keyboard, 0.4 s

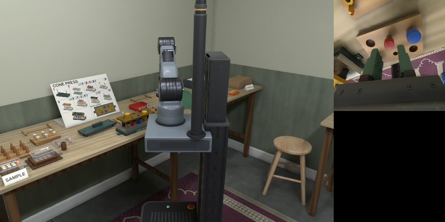R -24 636 1831, 0 100 0, 89 0 45, 31. Base. Camera 733, 0 35 94, 100 1 0

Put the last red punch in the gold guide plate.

> d1 f20 s1
